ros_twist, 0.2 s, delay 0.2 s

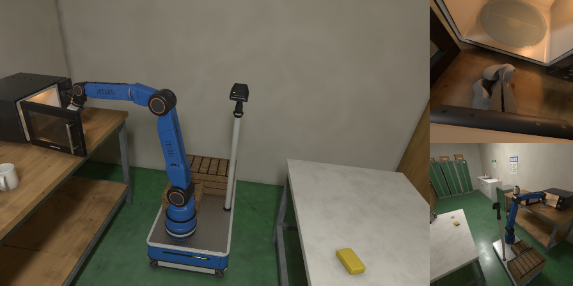R 180 -801 917, 3 -50 -86, -99 -14 5, 3. Camera 1583 225 1691, -87 -8 -48, -12 99 7

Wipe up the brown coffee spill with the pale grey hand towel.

twist: {linear: {x: 0.011, y: 0.015, z: -0.055}, angular: {x: 0.00, y: 0.00, z: 0.02}}
gripper: {position: 0.005}
